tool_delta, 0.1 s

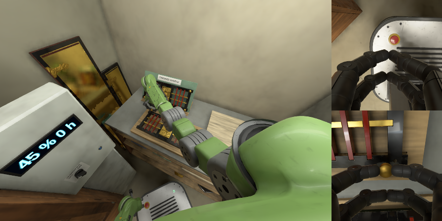R -100 665 566, 1 100 -2, -89 2 45, 12, tips 19 -15 131, 18 13 130, -18 6 127, -18 -7 127. L -193 1005 -20, 0 100 0, 92 0 38, 0, tips 18 9 146, 18 -4 146, -18 -6 146, -18 7 146. Base. Head -22 50. Camera 1497, 0 77 64, 100 0 0

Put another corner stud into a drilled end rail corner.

R499513503498499500488t500506497i500491496m500498499r500502499 L500500500500500500500t500497499i500504498m500504499r500497498 B500500500
